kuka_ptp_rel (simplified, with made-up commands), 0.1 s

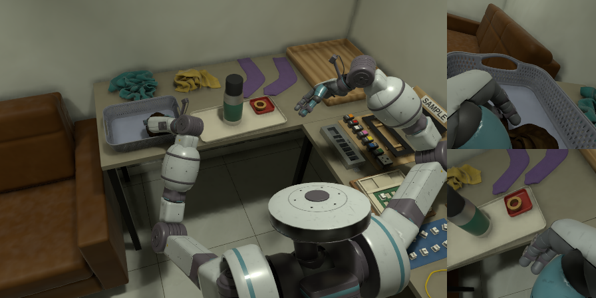R joints 136 62 -52 112 105 -93 100, 675 -203 1057, -15 75 -64, 78 -31 -54, 91, tips 21 2 153, 30 114 155, 6 114 155. L joints 93 21 -21 99 -15 -101 108, 980 315 853, 78 -3 -62, -5 -100 -1, 46, tips 21 -12 153, 21 -103 154, 9 -54 93. Torso joints 146. Base. Camera -178 373 1890, 65 -21 -73, -28 -96 2

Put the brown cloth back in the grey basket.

R: GRIP(90.6)
L: PTP_REL {A1 0.16, A2 0.04, A3 0.26, A4 0.78, A5 -0.02, A6 -0.53, A7 -0.29}
L: GRIP(45.5)
L: SET_thumb({thumb_x -0.1, thumb_y -0.9, thumb_z 0.1})
